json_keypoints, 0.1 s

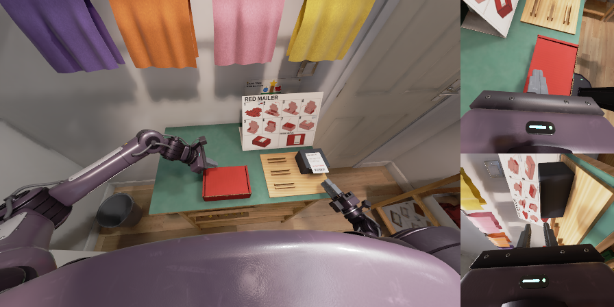R 362 -461 936, 93 36 0, 1 -3 -100, 26. L 468 33 997, 10 -63 -77, -99 -16 0, 0. Base. Head -5 56. Camera 125 -8 1587, 56 -5 -83, -9 -100 0
{"right": {"points": [250.0, -504.5, 935.5, 361.6, -460.4, 958.6, 362.2, -461.7, 913.0]}, "left": {"points": [456.0, 108.6, 1089.2, 458.1, 31.0, 997.1, 477.9, 34.2, 997.1]}, "base": [0.0, 0.0, 0.000], "head": [-0.085, 0.977]}

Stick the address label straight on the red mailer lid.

{"right": {"points": [253.9, -512.5, 933.9, 366.1, -470.1, 957.0, 366.1, -470.0, 911.3]}, "left": {"points": [456.1, 108.7, 1088.9, 458.1, 31.0, 996.9, 478.1, 34.2, 996.9]}, "base": [0.0, 0.1, 0.000]}
